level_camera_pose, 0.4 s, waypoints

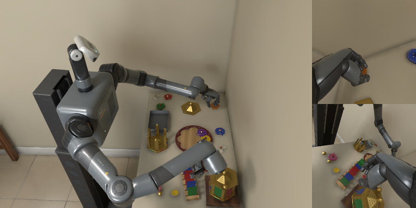R 116 1045 698, 0 100 0, -31 0 95, 21, tips 17 28 124, 25 66 125, 6 65 124, -13 40 66. L 282 1197 1293, 0 100 1, -95 0 -30, 21, tips 17 -28 123, 25 -65 125, 6 -66 125, -13 -40 66. Base. Camera 2050, -4 67 74, 100 6 0
R529761425500600500469500595021t500500500i500500500m500500500r500500500 L571799573500600501405500470021t500500500i500500500m500500500r500500500 B500500500

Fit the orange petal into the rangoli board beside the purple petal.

L578804589501600500400501493021
